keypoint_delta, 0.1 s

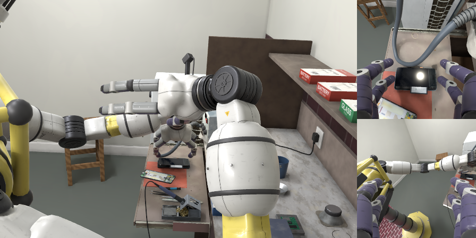R -88 352 973, -66 38 64, 75 34 57, 202, tips 29 -117 235, 29 116 235, -29 116 235, -29 -116 235. L 15 839 1682, -2 84 54, 100 0 4, 141, tips 29 83 235, 29 -83 235, -29 -83 235, -29 83 235. Camera 920, 2 37 93, 100 -4 0

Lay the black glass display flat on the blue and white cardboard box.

R500500500 L499508500506497501497498503t500500500i500500500m500500500r500500500
